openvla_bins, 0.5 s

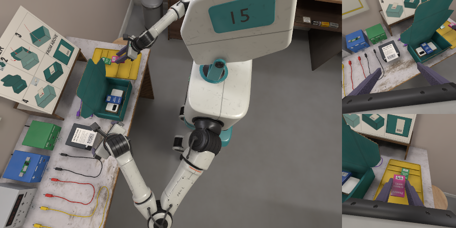R -321 -340 1064, -76 18 63, 4 -94 33, 44. L -300 103 789, -50 0 87, 50 -82 29, 128. Base. Camera 1792, 2 -33 -94

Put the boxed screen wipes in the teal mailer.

141 193 83 128 131 138 67 128 128 128 128 128 128 255 128 128 128
